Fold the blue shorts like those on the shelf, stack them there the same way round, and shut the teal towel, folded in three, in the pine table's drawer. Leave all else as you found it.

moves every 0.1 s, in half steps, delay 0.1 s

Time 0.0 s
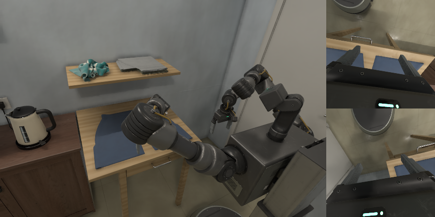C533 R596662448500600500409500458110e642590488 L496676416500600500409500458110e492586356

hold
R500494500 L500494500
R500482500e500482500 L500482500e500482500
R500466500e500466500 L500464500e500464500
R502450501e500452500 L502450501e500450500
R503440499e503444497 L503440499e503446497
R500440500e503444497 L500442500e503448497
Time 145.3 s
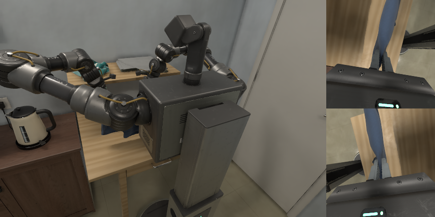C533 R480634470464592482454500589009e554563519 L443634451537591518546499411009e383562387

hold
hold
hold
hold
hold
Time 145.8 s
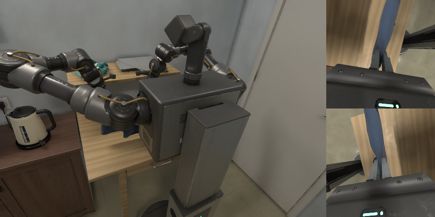C533 R480634470464592482454500589009e554563519 L443634451537591518546499411009e383562387

hold
hold
hold
hold
hold
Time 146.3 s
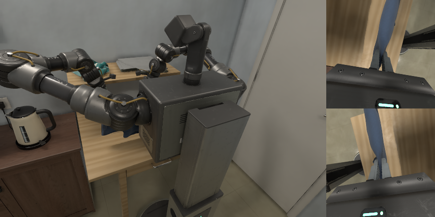C533 R480634470464592482454500589009e554563519 L443634451537591518546499411009e383562387

hold
hold
hold
L501498498
R500488500e500488500 L501488498e502482501
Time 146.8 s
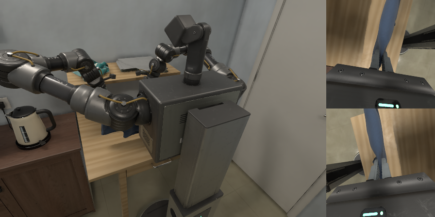C533 R480634470464592482454500589009e554563519 L443634451537591518546499411009e383562387

R500472500e500472500 L501472498e502466501
R502454501e500454500 L502454501e501450503
R503444499e502446501 L502444501e501446503
R503440499e503444499 L500440500e502444501
R501448498e500450500 L501448498e500448500
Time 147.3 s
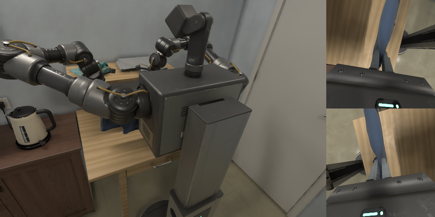C533 R480623470464592482454500589009e554553519 L443624451536591518546499411009e384552387

R500462500e500460500 L500462500e499458502
R500482500 L500482500
L500494500
hold
hold
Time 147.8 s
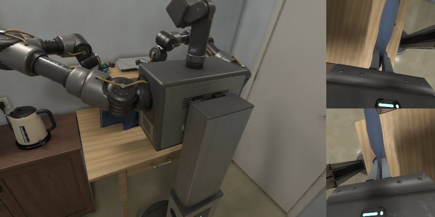C533 R480619470465592481454500589009e554548519 L443619451537591518546499411009e383546387

hold
hold
R506484502 L504486501
R509470505502500501500 L509470505
R515450507 L515450507501500503500
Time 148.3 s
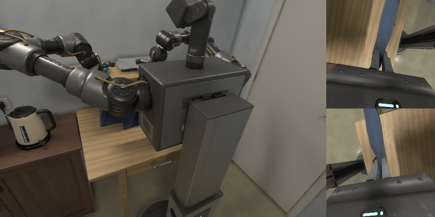C533 R481616471464592482454500589009e555546519 L444617452537591518546499411009e384545387

R520436508503500503500 L522436509503502503500
R526424512503500503500 L526424512505500504500
R527420515505500504500 L527420515
R526418518 L526418518504500501500
R523418520504500501500 L523418520504500501500e525448506
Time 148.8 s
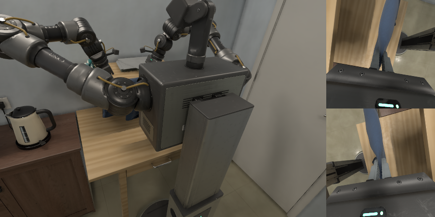C533 R486599474462591485454496589009e564535518 L449600455535591521546503411009e388535389

R523422522504500501500 L523422520506500502500e528448504
R523426522506500502500 L523424520
R525426522 L525428522506500502500
R525430522504498501500 L524430524505500504500
R521432525503500503500 L521434525505500504500
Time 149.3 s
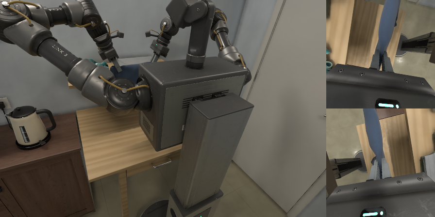C533 R492582479461591487454493589009e574525515 L454582460533591525546507411009e394524391

R521436525505500504500 L521434525
R521438527506500502500e541460477 L521438525504500501500
R520442525506500502500e544452467 L521442525506500502500
R519446527e541458469 L521446525505500504500
R521448527505500504500 L521448527505500504500
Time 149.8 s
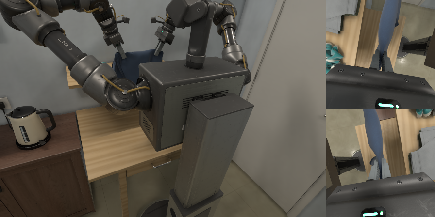C533 R496567486459591491454489588009e584516509 L459568467531591527545511412009e402516395

R520452529 L522452530506500502500
R520456531505500504500 L520458531506500502500e532468512
R519460533504500501500e525474479 L519460533
R517458534506500502500e528470471 L517460534504500501500
R516460536e523474474 L516462536506500502500
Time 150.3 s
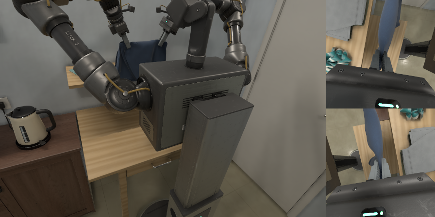C533 R500557494458590493454485588009e591511505 L463557475530590530545514412009e410509399

R515462540506500502500e517482480 L515462540
R513464546e511484485 L513464546505498504500
R511466552504500501500e510480480 L512466550
R511468554503500503500e510476476 L511468554505500504500
R508468555505500504500e505478476 L508468555506500502500
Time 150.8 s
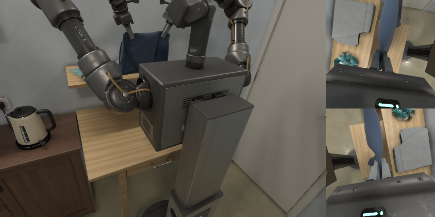C533 R503549505456590496454482587009e594506500 L466549486528590533545518413009e419503406

R508470557 L508470557506500502500
R507470559506502502500 L507472559506500502500
R506474561506502502500 L506476563
R506478563506500502500 L505478564506500502500
R504482560506500502500 L504482560
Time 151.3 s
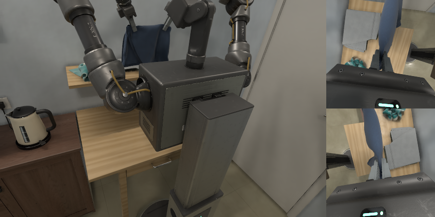C533 R504542519455589499455478587009e592503497 L467543500527589536544522413009e431500415

R504484556 L504484554505498504500
R502488542 L502490542
R501492530502500501500 L501492530
R501494517 L502496515502500501500
hold
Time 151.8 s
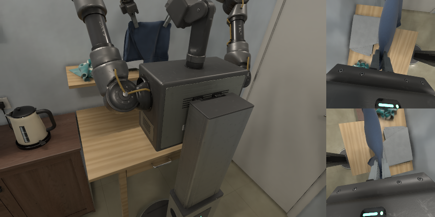C533 R505540529454589501455476586009e588502496 L468541510525589538545524414009e439500421

L500498500
hold
R499498496501500503500
R501500498
hold
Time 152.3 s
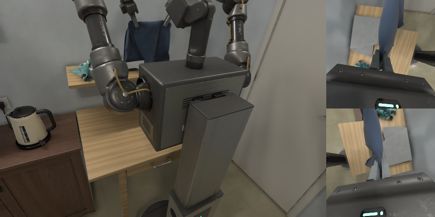C533 R504540529453588501455475586008e588502496 L468540510526589538545524414009e439500421

R502500501500500500500
R500498500
hold
hold
hold
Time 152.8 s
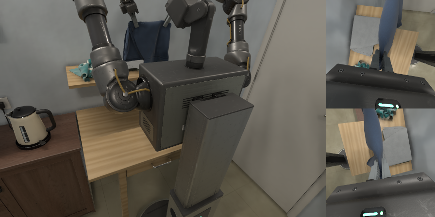C533 R504540529454589501455475586009e588502496 L468540510526589538545524414009e439500421

hold
hold
hold
hold
hold
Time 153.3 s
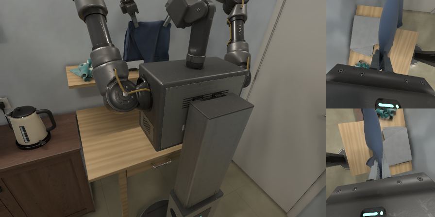C533 R504540529454589501455475586009e588502496 L468540510525589538545524414009e439500421

hold
hold
R501500504 L501502504
R500504513 L501504511
R500508521502500501500 L500508519502500501500
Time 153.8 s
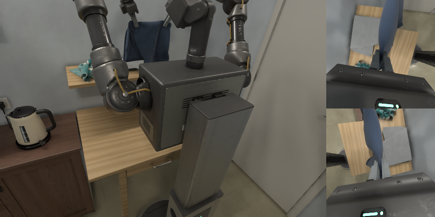C533 R504540530454589501455475586008e588502496 L468541511525589538545524414009e439500422

R499512529504498501500 L501510525504498501500
R498516533 L499516531504498501500
R497518537504498501500 L496518534504498501500
R495520536 L494520534504498501500
R493520536503500503500 L494520534504498501500
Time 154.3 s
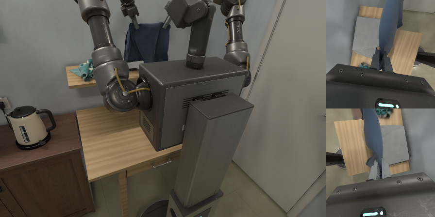C533 R504544538453588502454473585008e585504499 L467545518524588541545527415009e441503427

R491522535503500503500 L492520533506498502500
R490520532505498504500 L490520532
R488522532 L489522530503498503500
R487524529504500501500 L487526529503500503500
R484528531504502501500 L485528529506500502500
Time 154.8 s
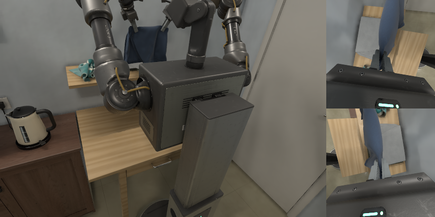C533 R501550546451587504454471584008e582508502 L464550526522587543546530416009e441507432

R484528531506500502500 L482530530
R484530531 L482528530504500501500
R484530531505500504500 L484530531503500503500
R486532533 L486532531505500504500
R486532533505500504500 L486532533507500504500
